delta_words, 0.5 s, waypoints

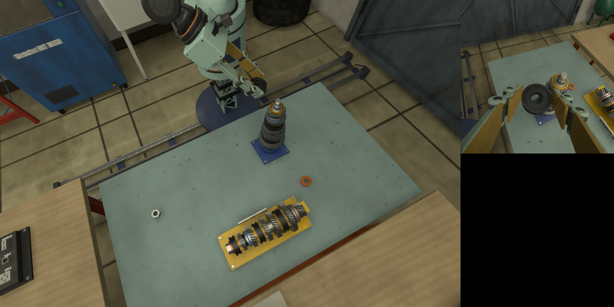R 41 548 515, 65 76 -6, -9 0 -100, 63. Camera 1618, -7 90 44, 100 7 0

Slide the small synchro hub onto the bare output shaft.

R right 54 up 38 near 56 ccw 2 tipright 1 close 11
